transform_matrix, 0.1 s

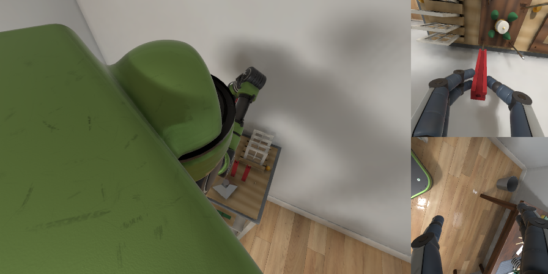R 340 -316 111, 40 -15 -90, 85 -31 43, 126, tips 0 -75 146, 12 74 147, -12 74 147. L 473 650 309, 25 16 -95, -67 74 -6, 16, tips 0 17 145, 12 -16 147, -12 -16 147. Base. Head 68 55. Camera 60 69 998, 22 54 -82, 93 -38 0
right matrix: 0.344 0.849 0.400 0.340 0.939 -0.311 -0.146 -0.316 0.000 0.426 -0.905 0.111; gripper: 0.126; thumb: 0.000 -0.075 0.146; index: 0.012 0.074 0.147; middle: -0.012 0.074 0.147
left matrix: -0.693 -0.674 0.254 0.473 -0.657 0.736 0.161 0.650 -0.295 -0.056 -0.954 0.309; gripper: 0.016; thumb: 0.000 0.017 0.145; index: 0.012 -0.016 0.147; middle: -0.012 -0.016 0.147
base: 0.000 0.000 0.000
head: 1.181 0.952

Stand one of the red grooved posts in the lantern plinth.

right matrix: 0.344 0.849 0.401 0.340 0.939 -0.312 -0.145 -0.316 0.001 0.426 -0.905 0.111
left matrix: -0.694 -0.674 0.253 0.472 -0.657 0.736 0.160 0.650 -0.294 -0.056 -0.954 0.270; gripper: 0.001; thumb: 0.000 0.007 0.142; index: 0.012 -0.007 0.144; middle: -0.012 -0.008 0.144
